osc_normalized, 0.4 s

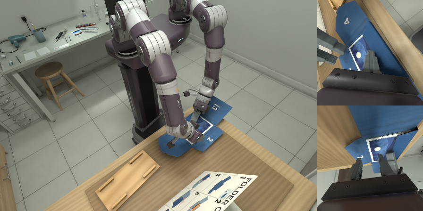R 467 -207 850, 6 57 -82, -99 11 0, 48. L 399 -143 811, 4 -64 -76, -52 64 -56, 0. Base. Camera 688 -623 1558, -50 46 -74, 73 68 -7

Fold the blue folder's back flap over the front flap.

[0.232, -0.025, 0.009, 0.000, 0.000, 0.000, -0.02, 0.000, 0.000, 0.000, 0.000, 0.000, 0.000, 1.00, 0.000, 0.000, 0.000]
